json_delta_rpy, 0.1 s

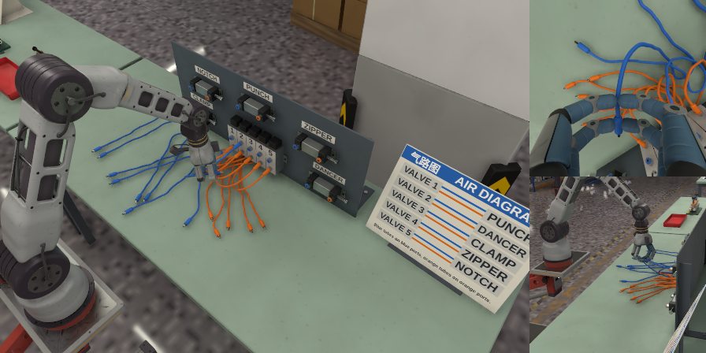R 809 -26 136, 6 -6 -100, 70 72 0, 0, tips 19 -8 130, 18 8 130, -18 12 131, -18 -11 131. Base. Camera 278 -740 1089, 50 45 -74, 65 -76 -2

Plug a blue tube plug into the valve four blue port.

{"arm": {"position": {"x": 16.7, "y": -8.2, "z": -3.8}, "rotation": {"roll": -0.1, "pitch": -0.1, "yaw": 8.6}}}
